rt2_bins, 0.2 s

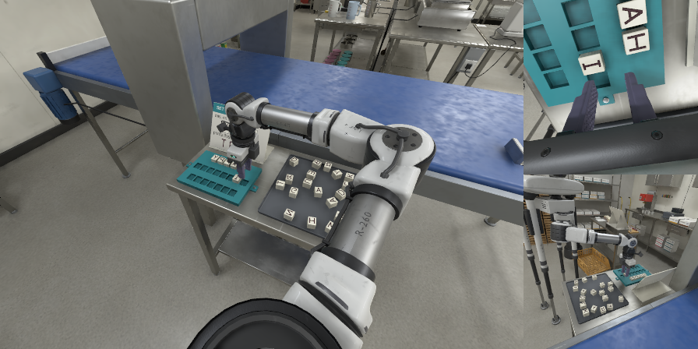R 758 73 53, 1 1 -100, 91 -40 0, 33. Base. Head 2 46. Camera 251 3 559, 70 2 -72, 3 -100 0

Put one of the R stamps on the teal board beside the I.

0 136 93 132 128 128 127 179 128 128 128 128 128
